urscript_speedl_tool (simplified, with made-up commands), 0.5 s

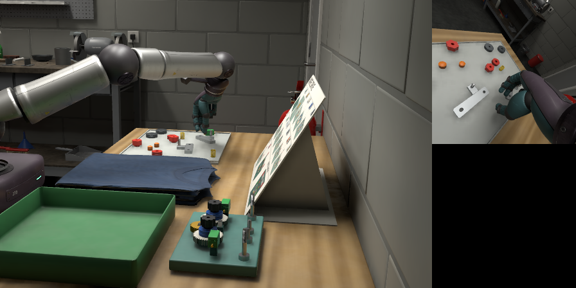R -37 341 1609, 0 100 0, -38 0 93, 25, tips 15 27 124, 24 67 126, 6 66 125, -10 40 66, -21 39 59. Base. Camera 412, 0 24 97, 100 -2 0

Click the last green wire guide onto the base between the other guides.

speedl(in_tool([-0.001, 0.002, 0.007, 0.00, 0.00, 0.00]), a=5)
rq_move(190)
set_thumb([0.000, 0.000, 0.000])
set_index([0.000, 0.000, 0.000])
set_middle([0.000, 0.000, 0.000])
set_ring([0.000, 0.000, 0.000])
set_little([0.000, 0.000, 0.000])
set_base([0.000, 0.000, 0.000])
